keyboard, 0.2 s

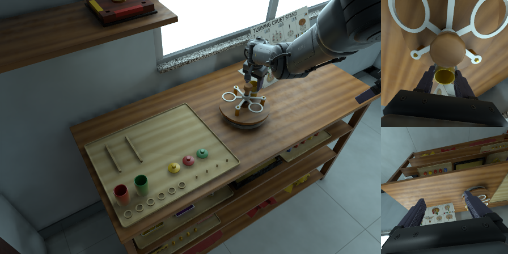R 631 651 767, -23 91 35, -84 0 -54, 94. L 285 806 1014, 12 98 14, -77 0 64, 47. Base. Camera 923, 0 73 68, 100 0 0

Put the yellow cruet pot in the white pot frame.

L> z9
